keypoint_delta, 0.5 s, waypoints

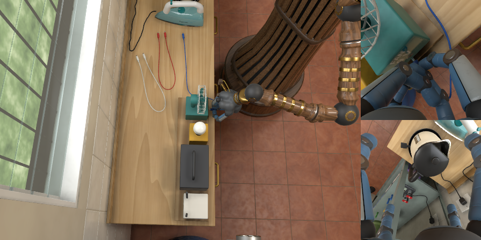R 84 1215 1317, -4 100 -3, -99 -4 13, 195, tips 0 -110 179, 109 0 179, 0 109 179, -109 0 179. L 181 1516 549, -55 84 4, 7 0 100, 6, tips 0 7 164, -26 0 111, -2 -18 161, 16 0 142. Base. Camera 1560, 1 95 31, 100 -1 0

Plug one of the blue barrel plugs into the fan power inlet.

R500500500 L493500500502501496503502507t500489491i500500503m502514489r506500492 B500500500
